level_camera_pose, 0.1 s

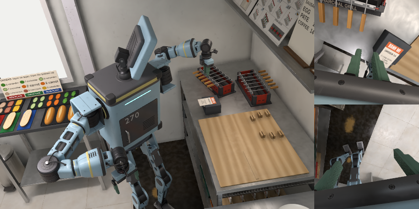R -296 1203 930, 0 100 0, -77 0 -64, 110. L 214 1108 1755, -1 100 0, 39 0 -92, 23. Base. Camera 1337, -7 61 79, 99 12 0
R426801482500600500423500436110 L554777689499600500539500408023 B500500500

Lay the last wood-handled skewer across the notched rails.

done
